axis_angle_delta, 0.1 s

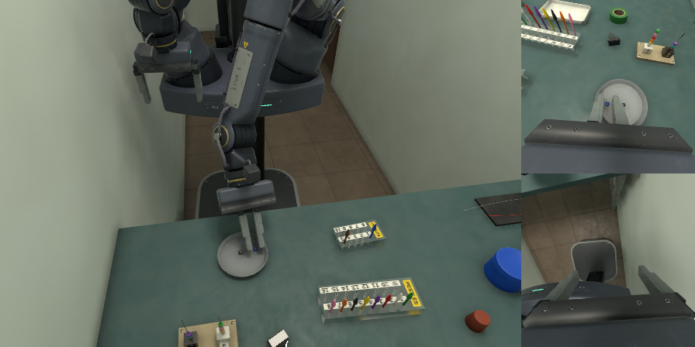R 261 -165 187, 0 0 -100, 0 -100 0, 110. L 572 7 30, 68 14 -72, 20 -98 0, 14. Camera 936 -3 599, -70 5 -71, 7 100 0

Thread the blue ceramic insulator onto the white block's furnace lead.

right position: 0.0 0.0 0.0; rotation: -0.16 -0.98 0.08 0.1
left position: 0.0 0.0 -0.5; rotation: -0.43 -0.74 -0.51 0.1
